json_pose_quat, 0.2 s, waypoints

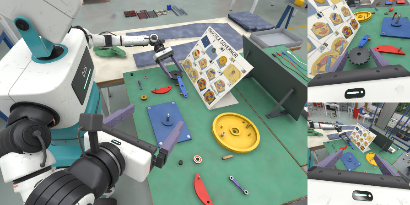R 370 -204 387, 48 77 -42, 87 -49 8, 128. L 535 365 51, 51 -69 -52, -80 -60 -1, 87. Base. Camera 359 -446 735, 3 65 -76, 100 -5 0
{"right": {"position": [0.370, -0.204, 0.387], "rotation": [0.240, -0.716, -0.443, -0.483], "gripper": 0.128}, "left": {"position": [0.535, 0.365, 0.051], "rotation": [0.218, 0.778, -0.393, 0.439], "gripper": 0.087}, "base": [0.000, 0.000, 0.000]}

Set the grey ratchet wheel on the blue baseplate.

{"right": {"position": [0.369, -0.204, 0.388]}, "left": {"position": [0.528, 0.342, 0.095], "rotation": [0.226, 0.773, -0.399, 0.439], "gripper": 0.077}}
